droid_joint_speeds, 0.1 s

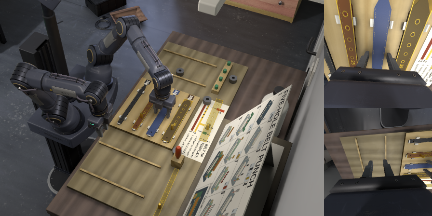R joints -20 2 -15 82 -20 97 2, 386 -299 198, 1 0 -100, -1 100 0, 30. L joints -32 43 -3 69 -15 78 -56, 510 -4 47, 0 0 -100, 100 -1 0, 52. Torso joints 583. Base. Camera 1013 -1100 1524, -27 58 -77, 91 42 1

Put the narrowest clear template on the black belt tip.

[0.13, 0.15, -0.10, -0.22, 0.04, -0.01, -0.23, 0.73, -0.03, -0.03, 0.01, -0.16, 0.01, 0.19, -0.01, 0.53, 0.000, 0.000, 0.000, 0.00]
